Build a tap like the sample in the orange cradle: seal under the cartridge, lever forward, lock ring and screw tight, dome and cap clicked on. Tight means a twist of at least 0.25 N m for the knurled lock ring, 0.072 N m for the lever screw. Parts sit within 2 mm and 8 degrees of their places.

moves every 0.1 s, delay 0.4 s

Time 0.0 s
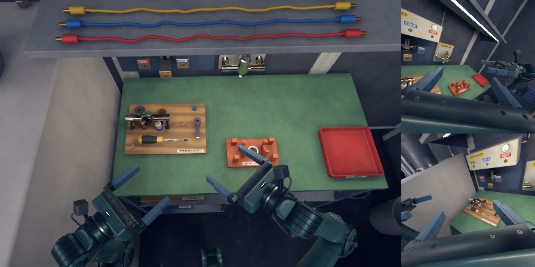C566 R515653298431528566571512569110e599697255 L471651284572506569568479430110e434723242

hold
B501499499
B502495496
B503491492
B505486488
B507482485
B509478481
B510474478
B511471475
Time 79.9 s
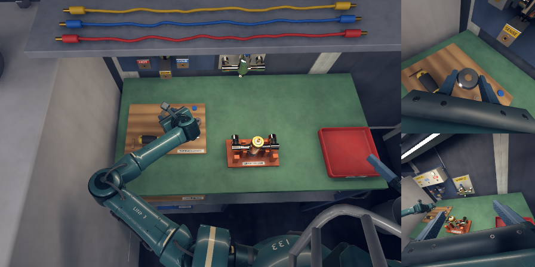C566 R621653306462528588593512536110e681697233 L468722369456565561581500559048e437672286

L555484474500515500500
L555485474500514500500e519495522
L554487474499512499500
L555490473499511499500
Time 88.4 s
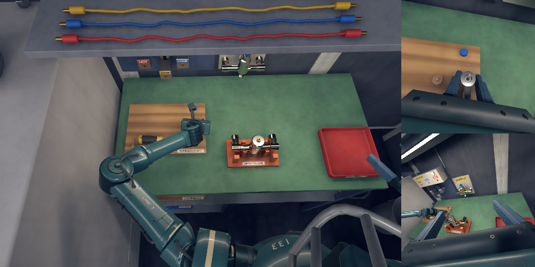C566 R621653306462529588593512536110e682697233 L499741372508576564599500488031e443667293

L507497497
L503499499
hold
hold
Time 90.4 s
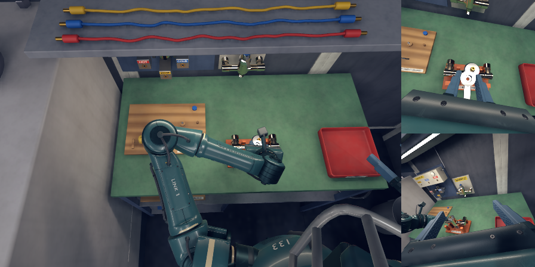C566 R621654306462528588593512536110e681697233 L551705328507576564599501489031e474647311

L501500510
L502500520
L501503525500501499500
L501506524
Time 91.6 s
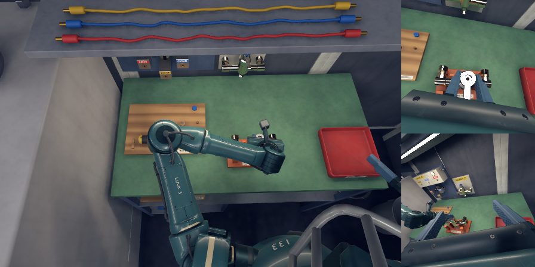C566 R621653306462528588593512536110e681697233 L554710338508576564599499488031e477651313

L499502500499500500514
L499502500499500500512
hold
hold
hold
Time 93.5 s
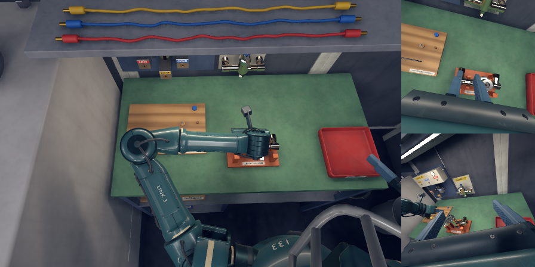C566 R621653306462528588593512536110e682697233 L536701340501585552600499498023e460648305

L456530521486490497500
L456528521486490497500
L457527521487490497500
L459523520490492497500
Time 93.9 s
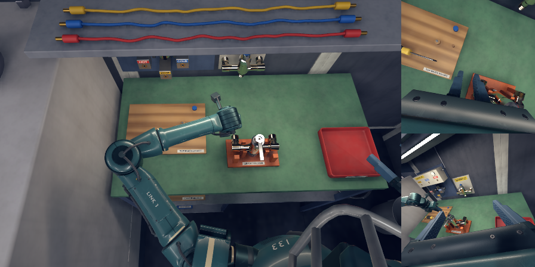C566 R621653306462528588593512536110e682697233 L516713351496595532599500514023e451655300

L461519519491493497500e505508505
L470513515494495498500e506503505
L480508511497497499500
L490502506
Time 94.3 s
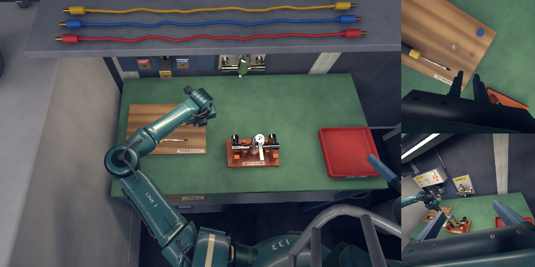C566 R621653306462528588593512536110e682697233 L498725361497599510596500529023e449661299

hold
hold
hold
L498509501
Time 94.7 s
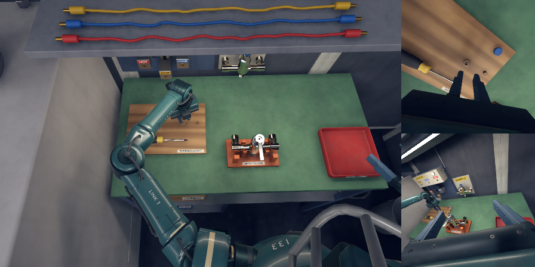C566 R621654306462528588593512536110e682697233 L485732368500600500593500536023e452663301

L497517502
L497521503
L498519503
L499515502
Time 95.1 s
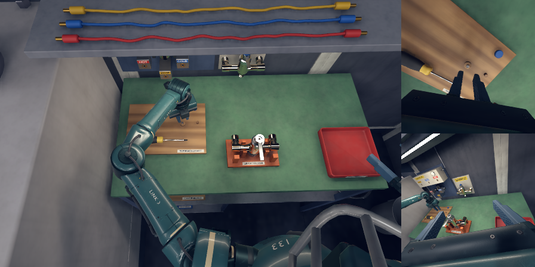C566 R621653306462528588593512536110e682697233 L484732368500600500593500536023e452664301

L499512501
L499507501
hold
hold
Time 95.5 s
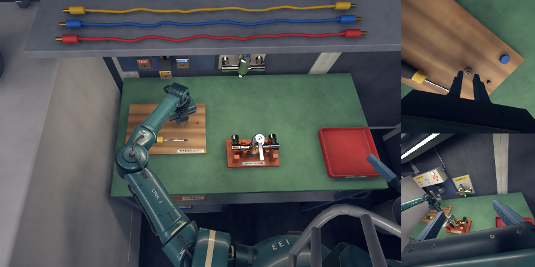C566 R621653306462528588593512536110e682697233 L483740369500600500593500536023e453667302

L501500500500500500494
L500500500
L500500500500500500494
hold
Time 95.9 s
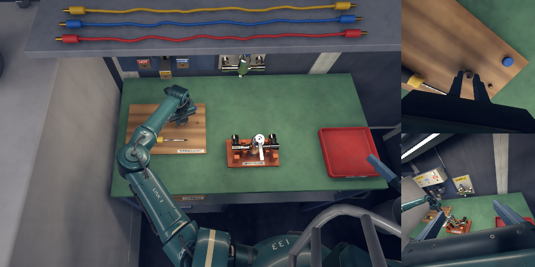C566 R621653306462528588593512536110e682697233 L482743370500600500593500536023e454668303

L500500500500500500496
hold
L500500500500500500497
hold
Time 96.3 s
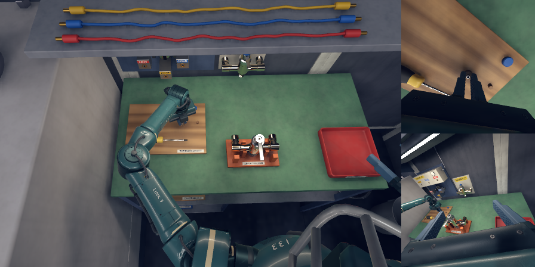C566 R621653306462528588593512536110e682697233 L482743370500600500593500536013e454668303

L500498500
L500489500
L501479499
L506473497
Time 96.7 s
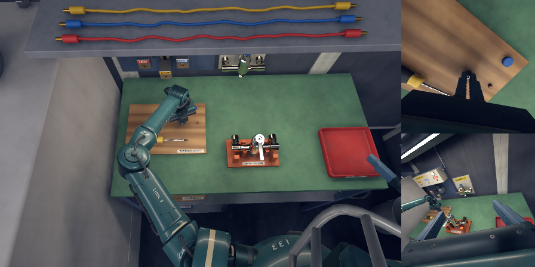C566 R621653306462528588593512536110e682697233 L482743370500600500593500536008e454668303

L511474495
L513483495
L512492495
L508498497
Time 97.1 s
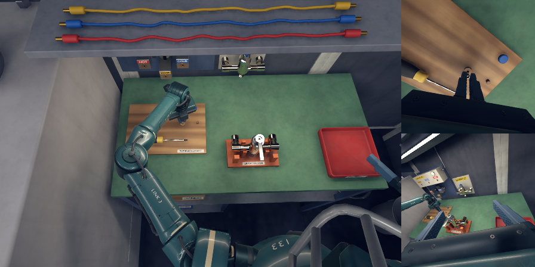C566 R621653306462528588593512536110e682697233 L483737369500600500593500536008e453666302

hold
hold
hold
L513492494500495500500
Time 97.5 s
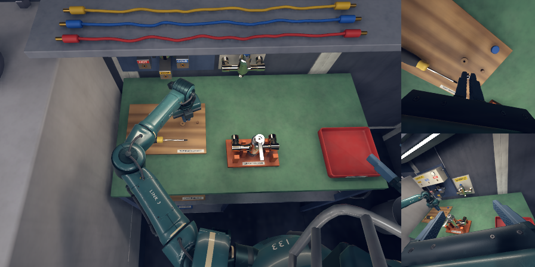C566 R621653306462528588593512536110e682697233 L487730367500600500593500536008e452663301

L527484488500489500500
L540475483500485500500
L547471480499482500500
L550469479499480499500e514481508
L552469478500479499500
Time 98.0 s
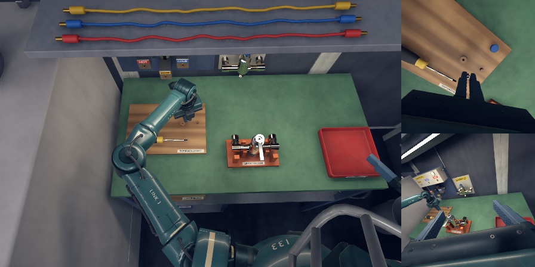C566 R621653306462528588593512536110e682697233 L490729366500600500592500539008e452663301

L552470476500480500500
L553473476499481500500
L555476477499482499500
L556481476499483499500
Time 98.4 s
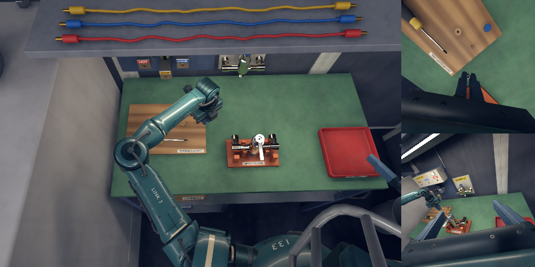C566 R621653306462528588593512536110e682697233 L509717357500600500579500561008e456657304

L555486476499486500500
L552492477500489500500
L541496482500492499500
L528499487500495499500e521493504
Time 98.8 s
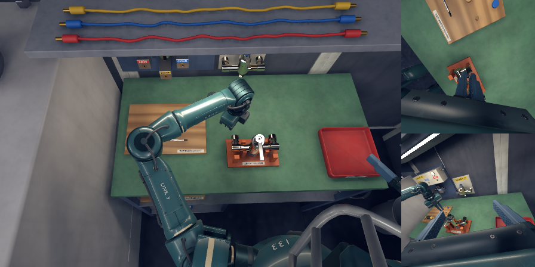C566 R621653306462528588593512536110e681697233 L532705346500600500558500581008e467650308

L514500494
hold
hold
hold
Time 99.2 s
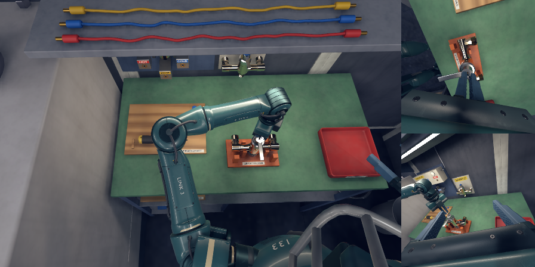C566 R621654306462528588593512536110e682697233 L553701336500600500543500590008e482646313

hold
L493504503
L487508505
L489511504
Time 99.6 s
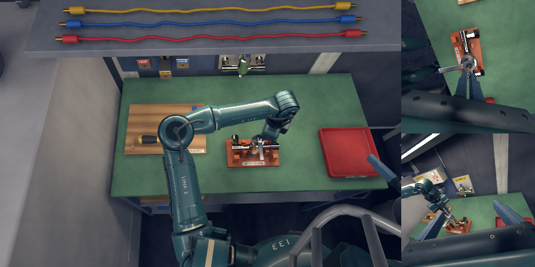C566 R621653306462528588593512536110e681697233 L557701334500600500541500591008e485644313

L496511501
L500510500
L501508500
L500505500
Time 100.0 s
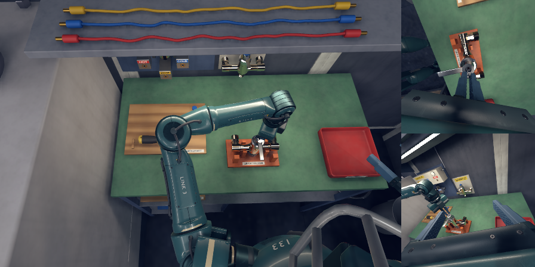C566 R621653306462528588593512536110e681697233 L555702335500600500542500591008e482645313

hold
hold
hold
L500500500500500500510
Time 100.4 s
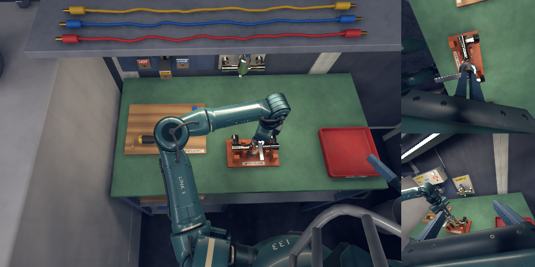C566 R621653306462528588593512536110e681697233 L553707336500600500542500591008e481647313

hold
hold
hold
hold
hold
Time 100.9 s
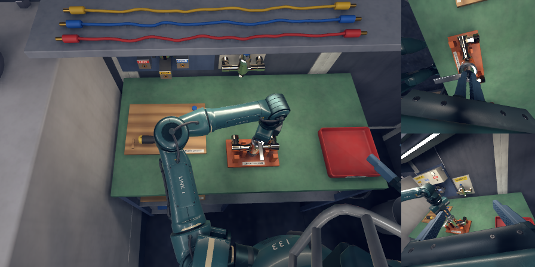C566 R621653306462528588593512536110e681697233 L553708336500600500542500591013e481647313

L500493500
L497486501500499500522
L480482503500498500500
L461484505499496500500
L446495507500494500500
L439508508500492500500
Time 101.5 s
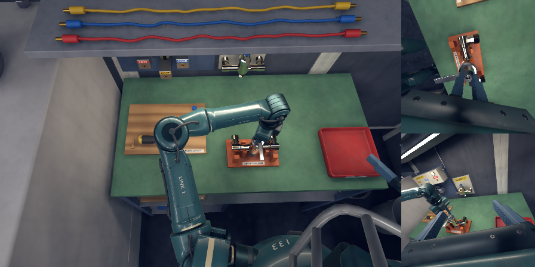C566 R621653306462528588593512536110e681697233 L553707336500600500542500591018e481647313

L438518508500492500500
L439524507500492501500
L440526507499491501500
L441527507499491501500e468514475
